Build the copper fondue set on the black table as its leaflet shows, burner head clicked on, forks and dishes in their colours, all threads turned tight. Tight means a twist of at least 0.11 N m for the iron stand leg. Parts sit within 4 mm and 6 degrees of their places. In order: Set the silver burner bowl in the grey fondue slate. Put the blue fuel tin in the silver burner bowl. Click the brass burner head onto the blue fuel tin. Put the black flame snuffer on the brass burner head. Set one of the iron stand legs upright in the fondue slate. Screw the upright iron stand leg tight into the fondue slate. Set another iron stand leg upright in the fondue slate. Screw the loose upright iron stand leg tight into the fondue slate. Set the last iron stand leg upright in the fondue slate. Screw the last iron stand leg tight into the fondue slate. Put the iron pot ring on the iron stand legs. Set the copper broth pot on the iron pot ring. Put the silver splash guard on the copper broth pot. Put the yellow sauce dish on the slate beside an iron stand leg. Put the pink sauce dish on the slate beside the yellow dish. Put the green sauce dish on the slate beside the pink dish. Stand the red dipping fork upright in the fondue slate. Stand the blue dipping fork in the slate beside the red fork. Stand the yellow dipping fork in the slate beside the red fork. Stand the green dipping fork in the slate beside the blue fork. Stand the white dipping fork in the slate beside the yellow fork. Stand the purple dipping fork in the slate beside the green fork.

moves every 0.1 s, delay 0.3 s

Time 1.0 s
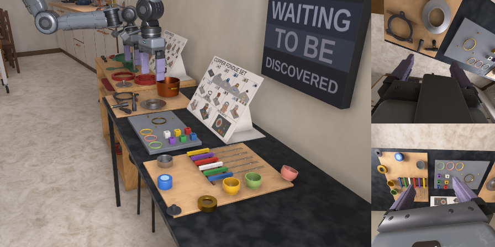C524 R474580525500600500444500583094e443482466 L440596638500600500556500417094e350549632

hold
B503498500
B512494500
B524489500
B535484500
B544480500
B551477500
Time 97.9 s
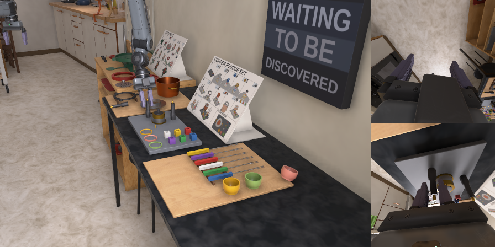C524 R459640607513594468593500538027e446499619 L254596742500600500600500503094e246542655

R500499500510499504500
hold
hold
hold
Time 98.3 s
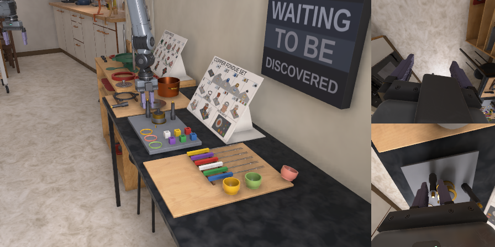C524 R459641606501600499592500538027e444496612 L254596742500600500600500503094e245542655

hold
hold
hold
R499501500500500500481
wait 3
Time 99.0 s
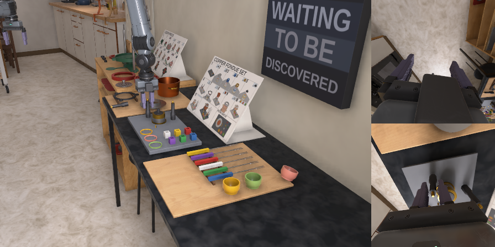C524 R459641607500600500592500538027e444496612 L254596742500600500600500503094e245542655

hold
hold
R499500500500504500500
R499500500500524500500
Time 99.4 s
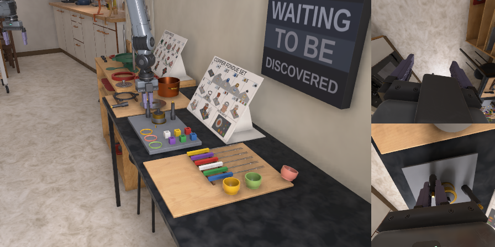C524 R459641607500600500592500538016e444496612 L254596742500600500600500503094e245542655

R499500500500545500500
R499500500500553500500
R500500500500555500500
R500500500500556500500
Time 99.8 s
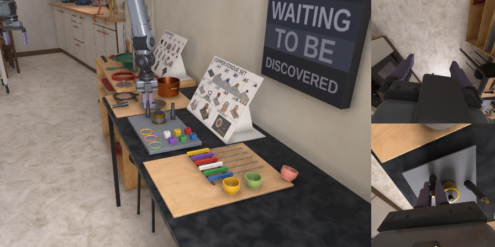C524 R459641607500600500600500503016e444496611 L254596742500600500600500503094e245542655

R500500500500555500500
R500500500500555500500
R500500500500556500500
R500500500500556500500
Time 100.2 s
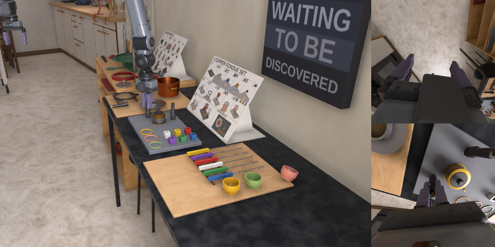C524 R459641607500600500569500427016e443497610 L254596742500600500600500503094e245542655

R500500500500555500500e500500500
R500500499500555500500
R500500499500556500500
R500500499500556500500
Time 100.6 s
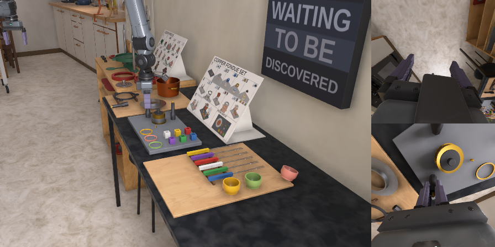C524 R459641607500600500491500400016e443497608 L254596742500600500600500503094e245542655

R500500499500555500500
R500500499500555500500
R500500499500556500500
R500500499500556500500
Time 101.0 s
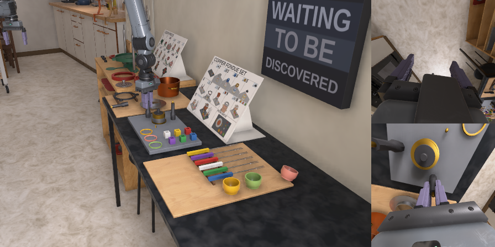C524 R459641607500600500419500441016e442497607 L254596742500600500600500503094e245542655

R500500499500555500500
R500500499500555500500
R500500499500556500500
R499500499500556500500e500500500
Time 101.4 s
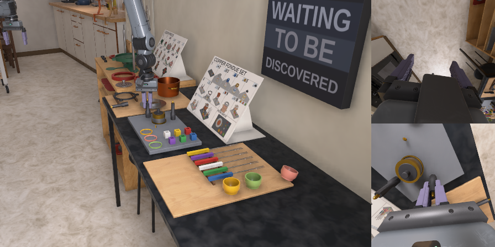C524 R459641607500600500402500522016e441497605 L254596742500600500600500503094e245542655

R499500499500555500500
R499500499500555500500
R499500499500552500500
R499500499500532500500
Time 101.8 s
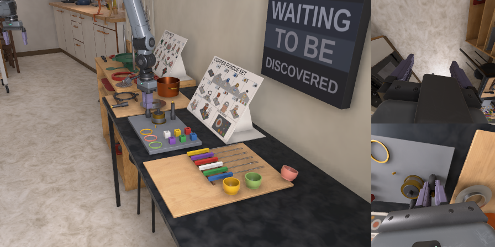C524 R459641607500600500452500588016e441497605 L254596742500600500600500503094e245542655

R499500499500511500500
hold
hold
hold
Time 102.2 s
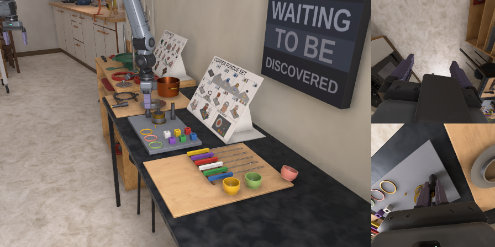C524 R459641607500600500501500600016e440498604 L254596742500600500600500503094e245542655

R499500499500499500510
R499500499500499500509
hold
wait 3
R500500501500487500500
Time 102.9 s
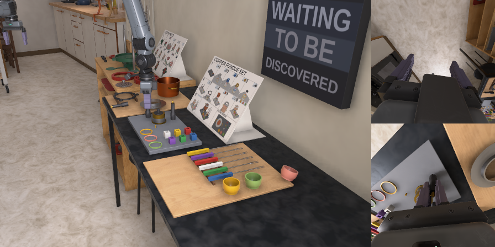C524 R459641607500600500501500600026e440498604 L254596742500600500600500503094e245542655

R500500501500465500500
R500500501500450500500
R501500501500445500500
R500500501500445500500
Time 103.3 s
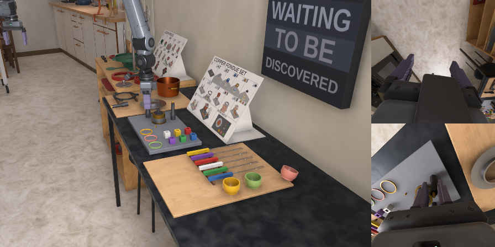C524 R459641607500600500485500599025e440498604 L254596742500600500600500503094e245542655

R500500500500445500500
R500500500500445500500
R500500500500445500500
R500500500500445500500
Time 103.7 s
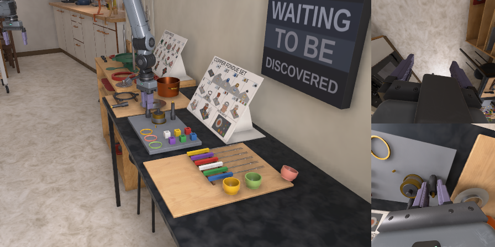C524 R459641607500600500417500556025e441497605 L254596742500600500600500503094e245542655

R500500500500445500500e503499506
R500500500500445500500
R500500501500445500500
R499500499500445500500
